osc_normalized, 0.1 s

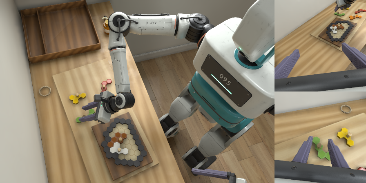R 566 -313 65, 50 -48 -72, -69 -72 0, 46. L 449 208 239, 45 -66 -60, -84 -54 -4, 128. Base. Camera 714 142 1083, -36 -35 -87, -79 60 8

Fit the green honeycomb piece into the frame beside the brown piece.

[0.001, -0.001, -0.035, 0.000, 0.000, 0.000, 0.50, 0.000, 0.000, 0.000, 0.000, 0.000, 0.000, -1.00, 0.000, 0.000, 0.000]
